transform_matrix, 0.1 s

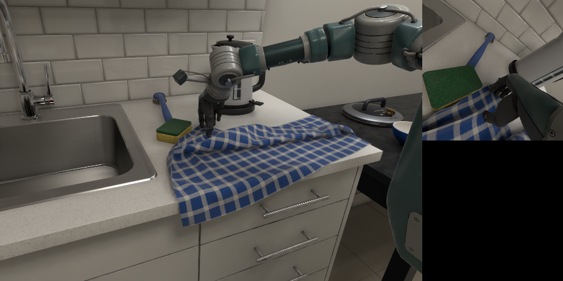R 667 63 15, 1 1 -100, 98 -20 0, 45, tips 15 17 124, 21 77 126, 4 77 125, -12 77 122, -27 79 109. Camera -32 380 354, 81 -39 -44, -41 -91 3
matrix: 0.204 0.979 0.005 0.667 0.979 -0.204 0.005 0.063 0.006 0.004 -1.000 0.015; gripper: 0.045; thumb: 0.015 0.017 0.124; index: 0.021 0.077 0.126; middle: 0.004 0.077 0.125; ring: -0.012 0.077 0.122; little: -0.027 0.079 0.109

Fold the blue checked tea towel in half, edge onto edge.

matrix: 0.204 0.979 0.002 0.667 0.979 -0.204 0.006 0.063 0.006 0.001 -1.000 0.016; gripper: 0.046; thumb: 0.015 0.017 0.125; index: 0.022 0.077 0.126; middle: 0.004 0.078 0.125
